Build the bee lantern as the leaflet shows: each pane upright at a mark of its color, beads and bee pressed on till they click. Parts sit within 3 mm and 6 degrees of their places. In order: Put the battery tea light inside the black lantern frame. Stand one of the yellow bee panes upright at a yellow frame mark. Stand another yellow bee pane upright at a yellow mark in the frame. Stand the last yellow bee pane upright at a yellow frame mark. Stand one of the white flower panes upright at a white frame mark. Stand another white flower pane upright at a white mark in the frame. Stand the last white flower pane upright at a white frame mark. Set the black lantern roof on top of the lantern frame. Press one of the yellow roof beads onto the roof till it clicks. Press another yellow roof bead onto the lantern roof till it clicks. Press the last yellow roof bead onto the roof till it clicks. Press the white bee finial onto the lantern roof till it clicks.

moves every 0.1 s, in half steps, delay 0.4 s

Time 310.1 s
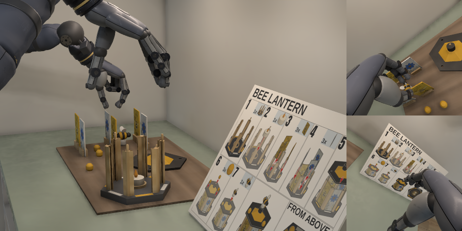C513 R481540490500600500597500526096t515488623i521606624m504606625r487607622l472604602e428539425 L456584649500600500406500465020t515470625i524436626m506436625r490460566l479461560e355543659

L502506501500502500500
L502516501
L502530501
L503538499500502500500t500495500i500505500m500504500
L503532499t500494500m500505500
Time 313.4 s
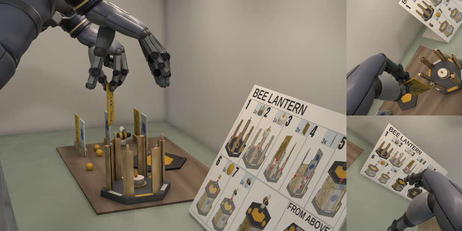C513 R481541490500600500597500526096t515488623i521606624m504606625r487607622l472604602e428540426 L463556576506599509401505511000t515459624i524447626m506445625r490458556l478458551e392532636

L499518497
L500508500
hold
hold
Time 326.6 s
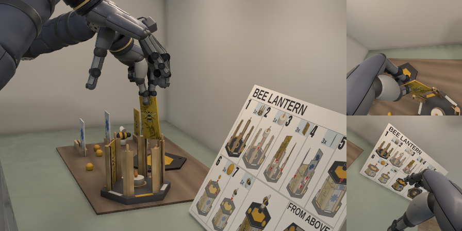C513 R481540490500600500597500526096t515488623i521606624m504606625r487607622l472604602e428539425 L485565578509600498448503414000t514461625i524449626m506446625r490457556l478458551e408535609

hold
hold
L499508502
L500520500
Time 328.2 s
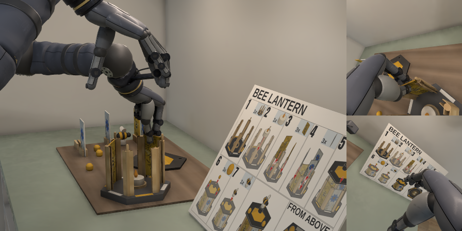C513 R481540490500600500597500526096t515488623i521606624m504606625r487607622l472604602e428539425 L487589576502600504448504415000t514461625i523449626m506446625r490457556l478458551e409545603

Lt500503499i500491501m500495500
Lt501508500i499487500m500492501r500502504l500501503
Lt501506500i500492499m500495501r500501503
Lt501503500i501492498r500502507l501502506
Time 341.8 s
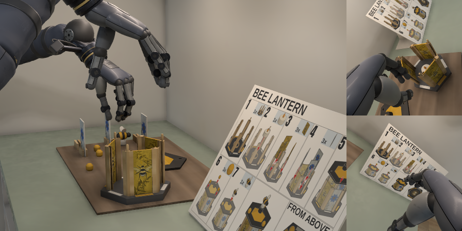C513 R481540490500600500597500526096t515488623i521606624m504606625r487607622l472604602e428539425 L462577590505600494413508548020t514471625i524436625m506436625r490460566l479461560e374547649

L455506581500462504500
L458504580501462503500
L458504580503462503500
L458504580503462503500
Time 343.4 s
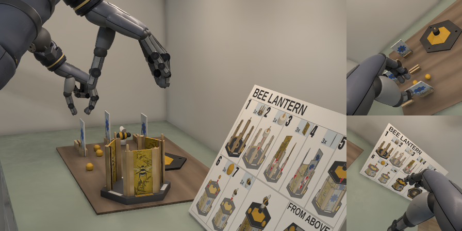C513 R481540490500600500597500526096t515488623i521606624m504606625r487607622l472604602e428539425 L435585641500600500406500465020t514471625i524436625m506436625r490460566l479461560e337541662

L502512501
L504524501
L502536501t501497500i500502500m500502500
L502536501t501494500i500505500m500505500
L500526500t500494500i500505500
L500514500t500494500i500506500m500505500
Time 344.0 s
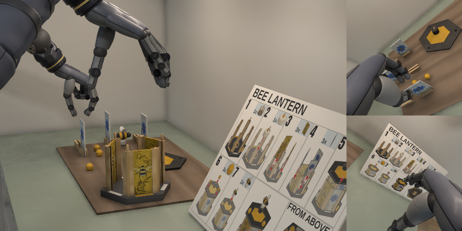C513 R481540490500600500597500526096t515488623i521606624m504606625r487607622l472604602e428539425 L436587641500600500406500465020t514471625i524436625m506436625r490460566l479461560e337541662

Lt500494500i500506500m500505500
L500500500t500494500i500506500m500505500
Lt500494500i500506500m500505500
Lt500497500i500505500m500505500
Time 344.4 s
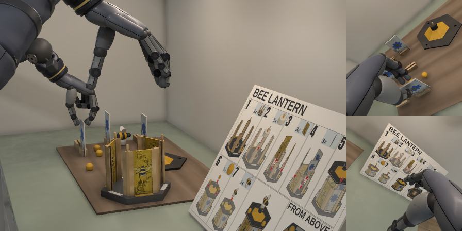C513 R481540490500600500597500526096t515488623i521606624m504606625r487607622l472604602e428539425 L436594641500600500406500465010t515466625i524440626m506440625r490460566l479461560e337543662

L500490500t500494498i499503499m500501499e502492501
L500478500t501490496i498504498m500502498r500500498l500499498e501486503
L501458496500502500500t501485494i498505497m499504497r500500497l501500497
L506442490502506501500i499504498l501499497
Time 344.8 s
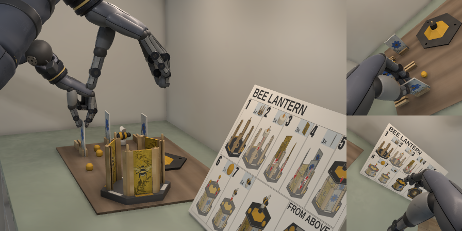C513 R481540490500600500597500526096t515488623i521606624m504606625r487607622l472604602e428539425 L436594641500600500406500465000t515461625i524446626m506445626r490460566l479461560e337543662

L521442468502508501500i499504497r500500497l501499497
L540456441502512501500i499502498r500500497
L554466422503514499500
L559468414504516500500t503488496i499505498r500500497l500500498
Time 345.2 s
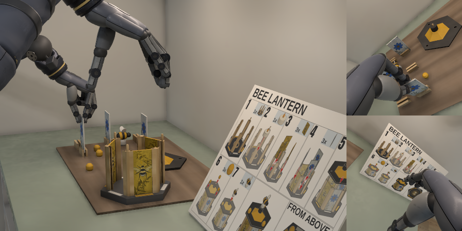C513 R481540490500600500597500526096t515488623i521606624m504606625r487607622l472604602e428539426 L436588641500600500406500466000t514461625i523449626m506446625r490460564l479461557e338540662

L560466412505516498500
L560464412503516497500i499507497r500499497l500500498e588496468
L558466411503516499500
L558466411503516499500l500499498
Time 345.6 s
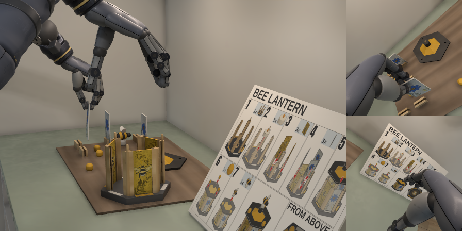C513 R481540490500600500597500526096t515488623i521606624m504606625r487607622l472604602e428539426 L445578627500600502403501475000t514459624i523446626m506445625r491460561l479460555e354542659

L560468412503516497500r499499498
L560466412503516497500
L560466412503516499500
L558466411503516499500r500498499l500499499e572472436
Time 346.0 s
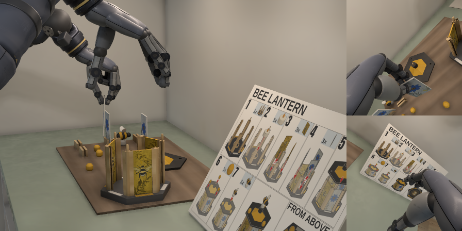C513 R481540490500600500597500526096t515488623i521606624m504606625r487607622l472604602e428539425 L458571608502600505401502487000t515459624i524446625m506445625r491459558l479460553e373541651

L558466411505516498500
L559466414503516497500
L558466413503516497500
L557468415503514497500
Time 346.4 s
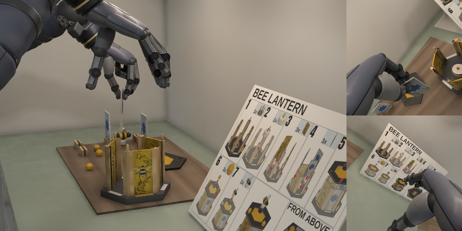C513 R481540490500600500597500526096t515488623i521606624m504606625r487607622l472604602e428539425 L472564589503600507400503499000t515459624i524446625m506445625r490458556l478459551e390537637

L548482426503512497500
L536504445501512498500
L521522469501508498500
L508530490501504498500
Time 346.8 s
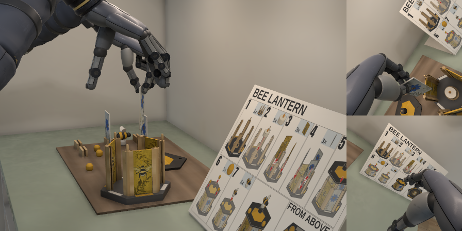C513 R481540490500600500597500526096t515488623i521606624m504606625r487607622l472604602e428539426 L485556571505599509401504511000t515459624i524446625m506445625r490457555l478458550e403532620

L502522501
hold
L498500499
hold
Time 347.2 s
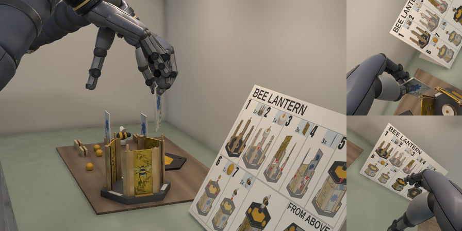C513 R481540490500600500597500526096t515488623i521606624m504606625r487607622l472604602e428539426 L492558560506599510402504518000t515459624i524446625m506445625r490457555l478458550e407533613

hold
L500504500501500498500
L498512499501498496500
L496516500501496496500
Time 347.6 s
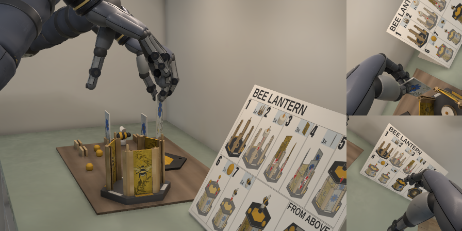C513 R481540490500600500597500526096t515488623i521606624m504606625r487607622l472604602e428539426 L492560560507599510402505519000t515459624i524446625m506445625r490457555l478458550e407533613

L494516500502496494500e497506507
L496516500e497502507
L497514501
L500510500
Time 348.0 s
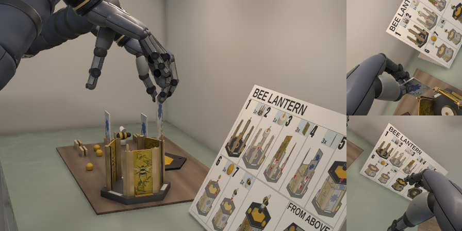C513 R481540490500600500597500526096t515488623i521606624m504606625r487607622l472604602e428539425 L491562560509599511402507518000t515459624i524446625m506445625r490457555l478458550e406535614

L500508496497500501500
L500506500495500502500
L501506509490500503500
L502510516487500501500
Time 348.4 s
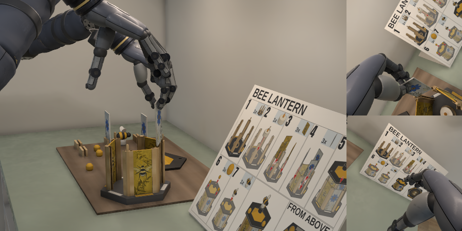C513 R481540490500600500597500526096t515488623i521606624m504606625r487607622l472604602e428539426 L491565560511599512402509517000t515459624i524446625m506445625r490457555l478458550e406536615

L502512516487500501500
L502508511489500502500t501489496m500506497
hold
hold
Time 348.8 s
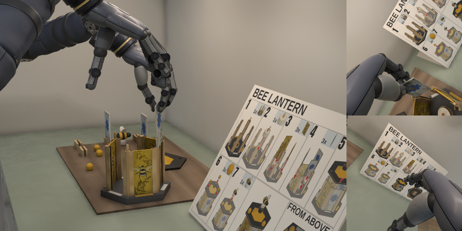C513 R481540490500600500597500526096t515488623i521606624m504606625r487607622l472604602e428539426 L491566561509599507402508516000t515459624i524446625m506445625r490457555l478458550e405538617

hold
hold
L500508500
L500522500
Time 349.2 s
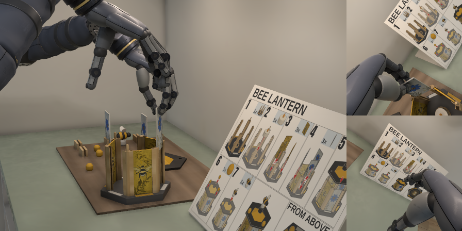C513 R481540490500600500597500526096t515488623i521606624m504606625r487607622l472604602e428539426 L491568563508600501402508516000t515459624i524446625m506445625r490457555l478458550e404540618

L498542499
L500556500
L500566500
L499566502
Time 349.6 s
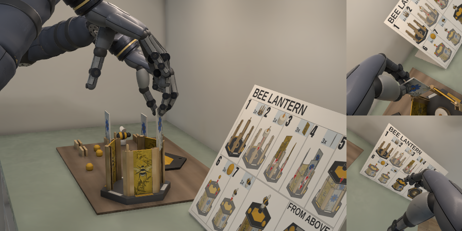C513 R481540490500600500597500526096t515488623i521606624m504606625r487607622l472604602e428539426 L491570563508600501402508516000t515459624i524446625m506446625r490457555l478458550e404541618

L499552502
L500536500
L498526499e497506501
L498518499t501492497i499505498m500504498
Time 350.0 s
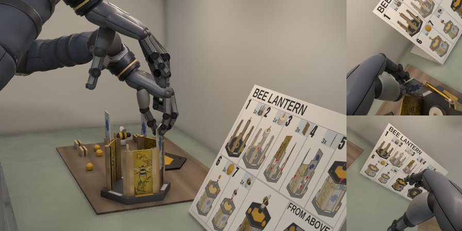C513 R481540490500600500597500526096t515488623i521606624m504606625r487607622l472604602e428539426 L491583563508600501402508516000t515459624i524446625m506446625r490457555l478458550e402548618

L500510500t500497499i500502499m500501499
Lt500501500i500499500m500499500
L500502500t500502500i500498500m500498500
Lt500503500i500496500m500497500
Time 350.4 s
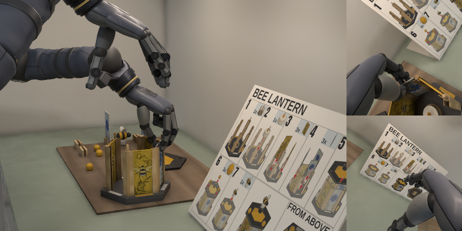C513 R481540490500600500597500526096t515488623i521606624m504606625r487607622l472604602e428539425 L491590563508600501402508516000t515459624i524446625m506446625r490457555l478458550e402550618

Lt500504500i500495500m500496500
Lt500508500i500493500m500493500r500502504l500502504
Lm500495500l501503504
Lr500502507l500501504
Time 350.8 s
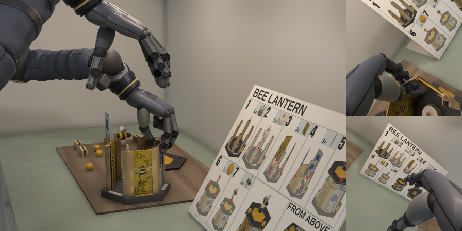C513 R481540490500600500597500526096t515488623i521606624m504606625r487607622l472604602e428539425 L491590563508600501402508516003t515462624i524444625m506443625r490457555l478458550e402551618

L500496500r500500504l500500502
L500488500r500500503l500500502
L499474502t500501500i499499500m500499500r500500502
L498450506500496500500r500500502l500500502
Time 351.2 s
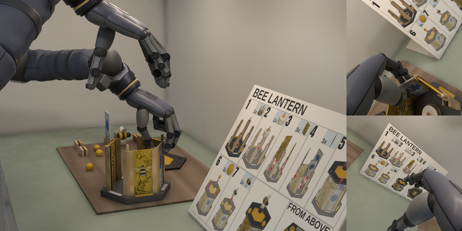C513 R481540490500600500597500526096t515488623i521606624m504606625r487607622l472604602e428539425 L491590563508600501402508516017t514469624i524437625m506437625r490459560l478460554e402551618

L497432514500492500500r500500502
L494440538499490502500i500499500r500500502l500500502
L491460567499488502500
L488484592499486502500r500501501
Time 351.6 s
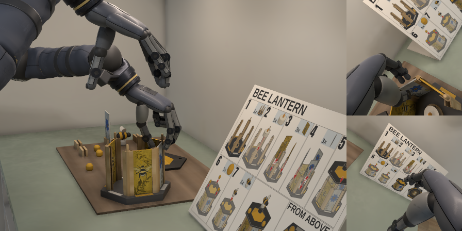C513 R481540490500600500597500526096t515488623i521606624m504606625r487607622l472604602e428539425 L491585563508600501401508515019t515470624i524437625m506436625r490459564l478460556e402548619

L486498602499486504500l501500501e466492553
L485506604500486504500
L485506604501484503500
L485506604499484502500l500501501
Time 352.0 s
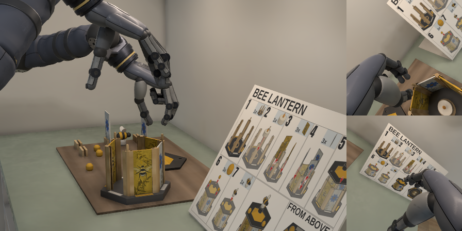C513 R481540490500600500597500526096t515488623i521606624m504606625r487607622l472604602e428539425 L489575576507600501400507506019t515470624i523436625m506436625r490459566l478460558e399544626

L485506604499484504500
L485506604499484504500
L485504604499484502500e465492536
L487504604499484502500
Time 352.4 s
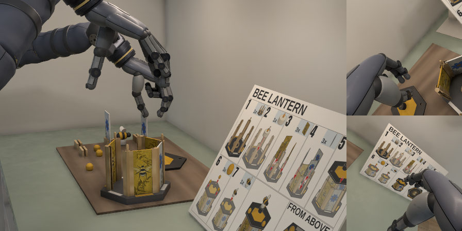C513 R481540490500600500597500526096t515488623i521606624m504606625r487607622l472604602e428539425 L486577599505600501400505494019t515470624i523436625m506436625r490460566l479460559e390544636

L487504604499486502500
L485506604499486502500
L485506604501484503500
L486504602499484502500
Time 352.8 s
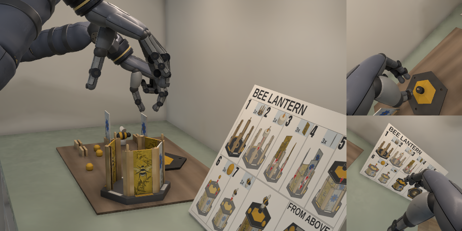C513 R481540490500600500597500526096t515488623i521606624m504606625r487607622l472604602e428539426 L483578621503600501402503482019t515470624i523436625m506436625r490460566l478461560e382543644

L486506597499486502500
L488514579499488502500e487492510
L491522557499490502500e493496506
L495524530
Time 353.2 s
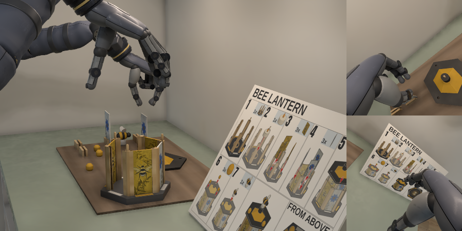C513 R481540490500600500597500526096t515488623i521606624m504606625r487607622l472604602e428539426 L480579644501600500404501471019t515470624i523436625m506436625r490460566l478461560e377543648

L499526508502498501500
L500516500
L501506498
hold
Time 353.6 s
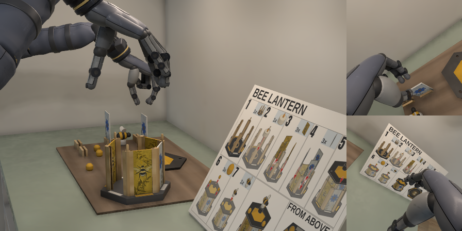C513 R481540490500600500597500526096t515488623i521606624m504606625r487607622l472604602e428539425 L477583657500600499406500465019t515470624i523436625m506436625r490460566l478461560e375543650

hold
hold
hold
L501498498
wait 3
L502506501
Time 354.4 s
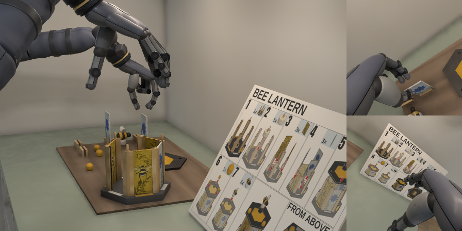C513 R481540490500600500597500526096t515488623i521606624m504606625r487607622l472604602e428539425 L478585657500600500407500464019t515470624i523436625m506436625r490460566l478461560e375544649

L502516501
L502530501500502500500
L502538501t500496500i500504500m500504500
L499534502500502500500t500495500i500505500
L499522502i500505500m500505500
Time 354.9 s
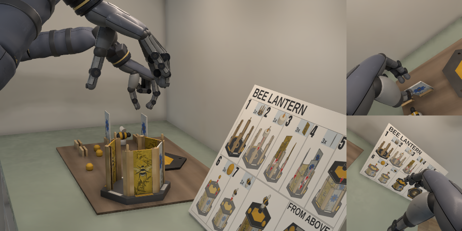C513 R481540490500600500597500526096t515488623i521606624m504606625r487607622l472604602e428539425 L478586657500600500407500464019t515470624i523436625m506436625r490460566l478461560e375545649

L500510500t500496500i500505500m500505500
Lt500496500i500505500m500505500
Lt500496500i500505500m500505500
Lt500496500i500505500m500505500
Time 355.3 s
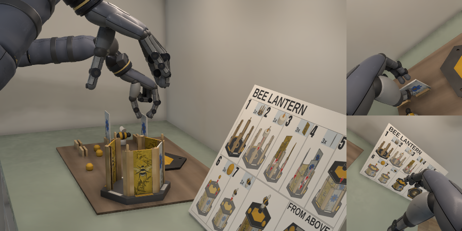C513 R481540490500600500597500526096t515488623i521606624m504606625r487607622l472604602e428539425 L478593657500600500406500466012t515467624i524439625m506439625r490460566l478461560e375548648

Lt500496500i500505500m500505500
Lt500498499i500501499m500501499
L500488500t501494497i499502498m500501498r500500499l501500499
L500476500t501489496i499503498m499503498r500500497l501500497
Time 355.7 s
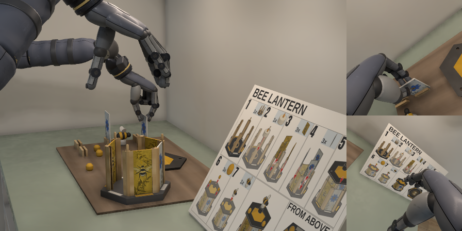C513 R481540490500600500597500526096t515488623i521606624m504606625r487607622l472604602e428539425 L478594657500600500406500466002t515462624i524445626m506445625r490460566l478461560e375548648

L500464500500502500500t502488496i499505498m499505498
L498460499500504500500t501490497r500500497l501500497
L498458489498512499500m500505497r500500497l501500497
L498462473498522499500r500500497
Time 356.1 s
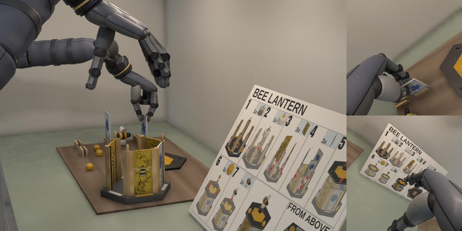C513 R481540490500600500597500526096t515488623i521606624m504606625r487607622l472604602e428539425 L478592657500600500406500466000t515461624i524446625m507446625r490460565l479461559e375547649

L499468454497532501500r500500497l500500498
L498472439496536500500r500500497l500500498
L498474433496536500500
L498476435496536500500r500499498l500499498e505490498
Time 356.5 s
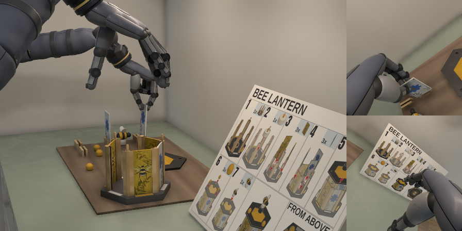C513 R481540490500600500597500526096t515488623i521606624m504606625r487607622l472604602e428539425 L478584655500600500404500472000t515460624i524446625m506447625r490460561l480461555e375544649

L498476435496538500500
L498476435496538500500
L498474433496536500500r499499499l500499499
L498474433496536499500
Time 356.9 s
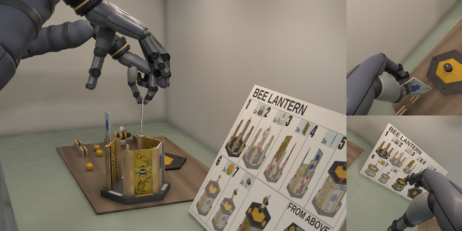C513 R481540490500600500597500526096t515488623i521606624m504606625r487607622l472604602e428539425 L478578642499600497400499498000t515460624i524447625m506447625r491460558l479461553e376543649

L498474435498536499500
L498476435497538501500r500498499l500499499
L498476435496538500500
L498476433496536500500
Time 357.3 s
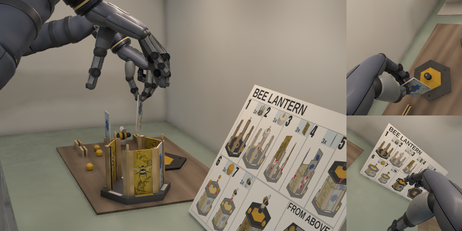C513 R481540490500600500597500526096t515488623i521606624m504606625r487607622l472604602e428539425 L477573627498600495403500526000t515460624i524447625m506447625r490459557l479460552e379542647

L498474433496536500500
L496474434496536500500
L498476435496536500500
L498476435497538501500
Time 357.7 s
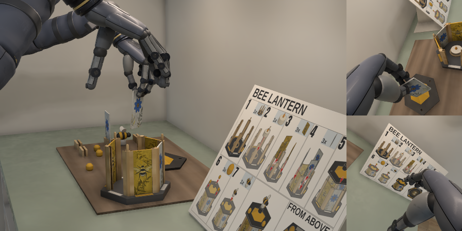C513 R481540490500600500597500526096t515488623i521606624m504606625r487607622l472604602e428539425 L477567613497600493414501551000t515460624i524447625m506447625r490457556l478458551e385541642

L498476433497538501500e534482462
L498476433496536500500e534476462
L497476437496534500500e534484457
L497478441498534499500e533488453
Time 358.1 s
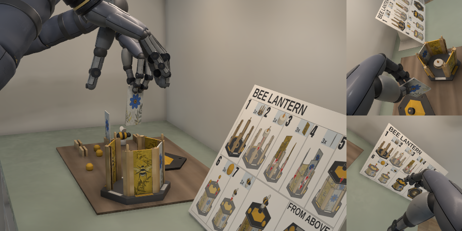C513 R481540490500600500597500526096t515488623i521606624m504606625r487607622l472604602e428539425 L476562599495600492432502573000t515460624i524447625m506447625r490457556l478458551e392539635

L499496454498528499500e525494463
L499510470497520501500
L499516487497512501500
L499516497500506500500
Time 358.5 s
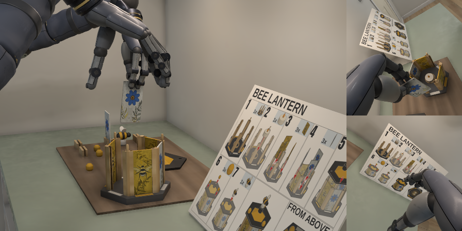C513 R481540490500600500597500526096t515488623i521606624m504606625r487607622l472604602e428539425 L476557585492599491454504589000t515460624i524447625m506447625r490457556l478458551e400536626

hold
L500504500
hold
hold
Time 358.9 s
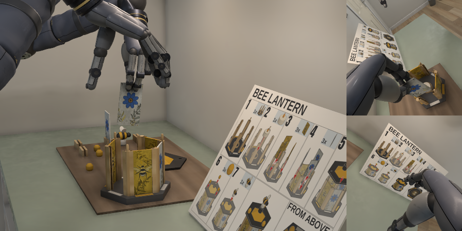C513 R481540490500600500597500526096t515488623i521606624m504606625r487607622l472604602e428539425 L476559579491599491466505594000t515460624i524447625m506447625r490457556l478458551e402536622

L500506500
L499514502498498499500
L497518501
L499516502499498497500
L499514502499500497500
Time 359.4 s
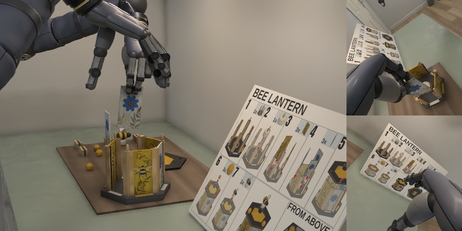C513 R481540490500600500597500526096t515488623i521606624m504606625r487607622l472604602e428539425 L476560579491599492467505594000t515460624i524447625m506447625r490457556l478458551e402537622

L499514502
L502510501
L502506501501500498500
L496506499503500493500
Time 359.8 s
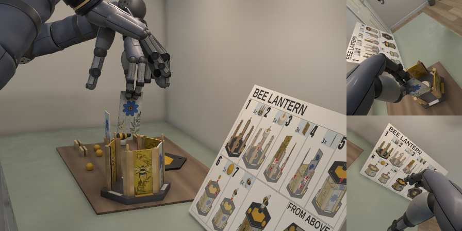C513 R481540490500600500597500526096t515488623i521606624m504606625r487607622l472604602e428539425 L476563579492599491465506594000t515460624i524447625m506447625r490457556l478458551e401540624

L488508497504500489500
L484510496505500487500
L486512497503500488500
L491508496501500492500
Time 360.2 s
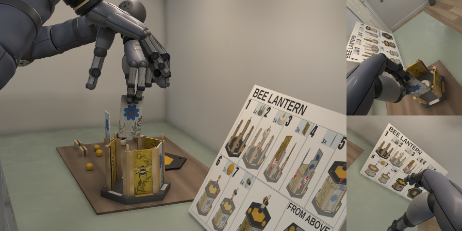C513 R481540490500600500597500526096t515488623i521606624m504606625r487607622l472604602e428539425 L476565579493599491466506594000t515460624i524447625m506446625r490457556l478458551e400541625

hold
hold
hold
L500508500
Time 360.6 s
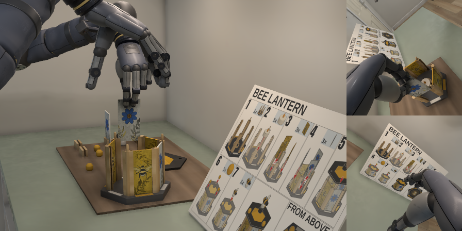C513 R481540490500600500597500526096t515488623i521606624m504606625r487607622l472604602e428539425 L473568579502600494467507594000t515460624i524447625m506446625r490457556l478458551e396545629

L500520500
L500540500
L500556500
L500566500e490526503
